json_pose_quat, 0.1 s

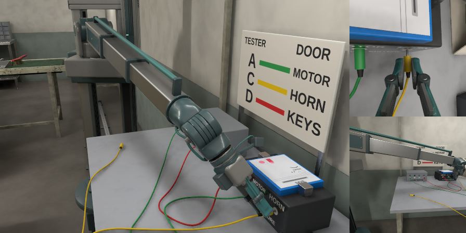R 981 640 61, 23 62 -75, 81 30 50, 11. Base. Camera 1537 463 487, -94 -4 -35, -4 100 0
{"arm": {"position": [0.981, 0.640, 0.061], "rotation": [0.062, -0.480, -0.803, -0.348], "gripper": 0.011}, "base": [0.000, 0.000, 0.000]}

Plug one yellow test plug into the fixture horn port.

{"arm": {"position": [0.977, 0.648, 0.061], "rotation": [0.064, -0.479, -0.803, -0.349], "gripper": 0.000}}
